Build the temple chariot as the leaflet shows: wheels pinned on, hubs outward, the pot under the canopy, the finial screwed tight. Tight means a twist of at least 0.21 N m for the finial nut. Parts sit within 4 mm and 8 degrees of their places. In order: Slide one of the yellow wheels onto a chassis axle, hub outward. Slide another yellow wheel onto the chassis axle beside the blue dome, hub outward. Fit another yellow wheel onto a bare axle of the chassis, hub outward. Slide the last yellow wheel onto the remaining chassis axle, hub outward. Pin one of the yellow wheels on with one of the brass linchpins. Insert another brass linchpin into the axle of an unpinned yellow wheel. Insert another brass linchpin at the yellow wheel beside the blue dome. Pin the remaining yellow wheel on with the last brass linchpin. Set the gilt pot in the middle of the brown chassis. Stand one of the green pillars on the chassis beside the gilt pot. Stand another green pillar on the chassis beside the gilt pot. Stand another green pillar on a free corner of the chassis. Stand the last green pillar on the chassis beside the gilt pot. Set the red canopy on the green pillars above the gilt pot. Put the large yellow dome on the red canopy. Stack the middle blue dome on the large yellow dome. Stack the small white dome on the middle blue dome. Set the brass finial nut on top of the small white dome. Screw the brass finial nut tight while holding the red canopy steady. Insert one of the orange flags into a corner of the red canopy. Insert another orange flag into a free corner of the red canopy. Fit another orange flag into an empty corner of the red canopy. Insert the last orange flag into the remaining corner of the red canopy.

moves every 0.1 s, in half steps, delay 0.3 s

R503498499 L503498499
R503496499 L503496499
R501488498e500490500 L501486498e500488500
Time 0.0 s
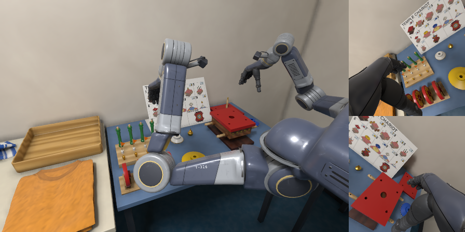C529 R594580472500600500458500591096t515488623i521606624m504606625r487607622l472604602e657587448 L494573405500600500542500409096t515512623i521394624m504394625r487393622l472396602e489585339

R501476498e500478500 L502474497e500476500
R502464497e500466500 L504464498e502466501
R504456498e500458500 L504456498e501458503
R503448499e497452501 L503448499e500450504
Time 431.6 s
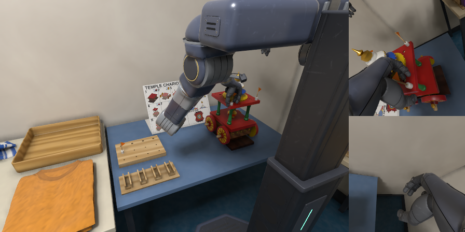C529 R632552530500600499516501599042t515518624i523576625m506575625r490540566l479539560e683524452 L571596460500600504421503438044t515483625i524424626m506424626r490460565l479460559e497590408

L500436496
L499442497
L499456497
L499474497
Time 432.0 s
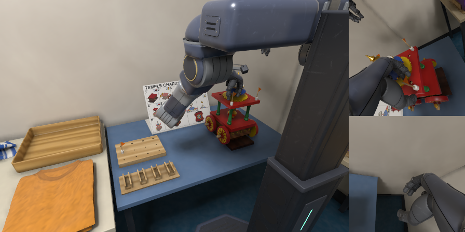C529 R632552530500600499517501599042t515518624i523576625m506575625r490540566l479539560e683524452 L571586459500600504421503438044t515483625i524424626m506424626r490460566l479461559e497585416

hold
hold
hold
hold
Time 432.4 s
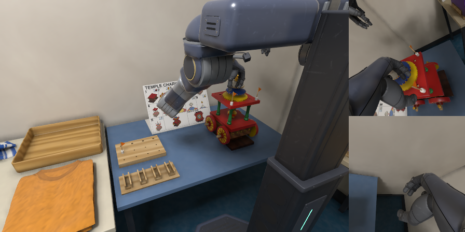C529 R633552530500600499517501599042t515518624i523576625m506575625r490540566l479539560e683524452 L571576459500600504421503438044t515483625i524424626m506424626r490460566l479461559e498579424

hold
L497500496
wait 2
L497500496500502500500
L498512499496506498500
L497528501494510499500
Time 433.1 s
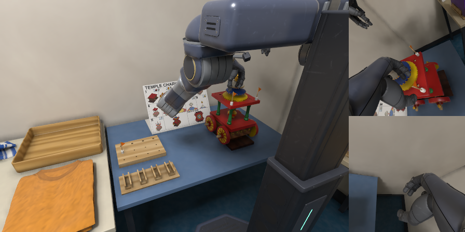C529 R633552530500600499516501599042t515518624i523576625m506575625r490540566l479539560e683524452 L571576459500600504421503438044t515483625i524424626m506424626r490460566l479461559e497579423

L497546501496510500500
L498556499497506501500
L499558497e494528462
L499554497
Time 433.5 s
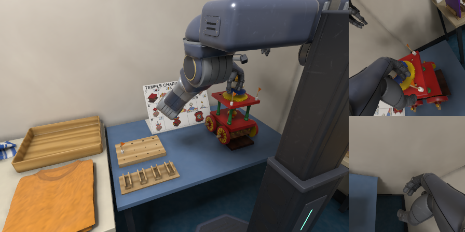C529 R633552530500600499516501599042t515518624i523576625m506575625r490540566l479539560e683524452 L571581460500600501418501443044t515483625i524424626m506424626r490460566l479461559e497581422

L499544497
L499532497
L499516497
hold
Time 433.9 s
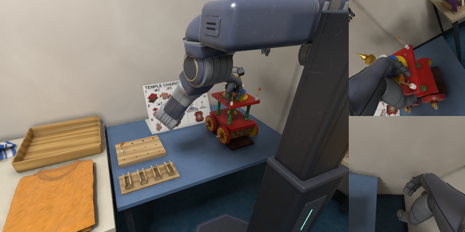C529 R632552530500600499516501599042t515518624i523576625m506575625r490540566l479539560e683524452 L571592460500600500417500444044t515483625i524424626m506424626r490460566l479461559e496587413

L499500497
hold
Lt500495500i500505500m500505500
Lt500494500i500506500
Li500506500m500506500
Lt500495500i500506500m500506500
